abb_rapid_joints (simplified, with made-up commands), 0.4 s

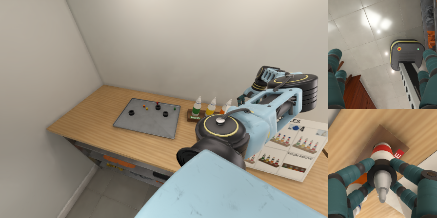R joints 72 122 -106 46 119 -75 126, -22 -780 154, 0 0 -100, -90 45 0, 20, tips 19 -18 130, 19 18 130, -19 17 130, -19 -18 130. L joints 105 70 -94 103 -83 98 -57, 454 343 264, 0 0 -100, 0 -100 0, 112, tips 19 66 131, 19 -66 131, -19 -66 131, -19 66 131. Torso joints 781. Base. Head -54 44. Camera 99 -65 625, 42 -58 -70, -81 -58 0
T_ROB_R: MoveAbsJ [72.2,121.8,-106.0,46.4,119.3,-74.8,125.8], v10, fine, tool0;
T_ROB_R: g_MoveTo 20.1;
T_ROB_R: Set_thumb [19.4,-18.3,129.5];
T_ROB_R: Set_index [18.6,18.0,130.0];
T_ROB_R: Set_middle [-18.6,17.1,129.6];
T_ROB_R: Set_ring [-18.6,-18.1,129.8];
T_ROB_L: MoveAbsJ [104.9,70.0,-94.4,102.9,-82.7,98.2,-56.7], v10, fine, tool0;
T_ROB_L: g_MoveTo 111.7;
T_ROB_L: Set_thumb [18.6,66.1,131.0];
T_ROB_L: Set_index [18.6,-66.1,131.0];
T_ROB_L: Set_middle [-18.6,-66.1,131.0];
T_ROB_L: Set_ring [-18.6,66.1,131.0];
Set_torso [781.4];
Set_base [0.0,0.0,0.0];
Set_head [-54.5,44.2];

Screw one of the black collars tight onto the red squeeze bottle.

T_ROB_R: MoveAbsJ [69.6,121.0,-107.8,46.2,123.1,-73.1,167.0], v30, fine, tool0;
T_ROB_R: g_MoveTo 5.1;
T_ROB_R: Set_thumb [18.9,0.2,121.8];
T_ROB_R: Set_index [19.6,-10.9,115.1];
T_ROB_R: Set_middle [-17.6,-9.8,115.7];
T_ROB_R: Set_ring [-16.6,9.9,115.8];
T_ROB_L: MoveAbsJ [105.0,69.9,-94.4,103.0,-82.7,98.3,-56.5], v10, fine, tool0;
Set_base [0.2,0.1,0.0];
Set_head [-54.3,44.3];
